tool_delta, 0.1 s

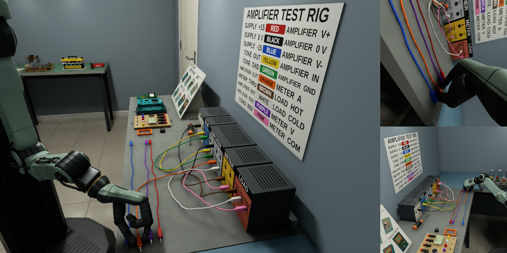R -137 556 441, 28 78 -56, 94 -10 32, 3, tips 18 41 148, 21 73 150, 8 53 90, -13 48 80. Base. Camera 576, 0 44 90, 100 -1 0

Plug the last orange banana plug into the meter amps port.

R503499503500500500503t501497501i500501500m499500500r500500500 B500500500
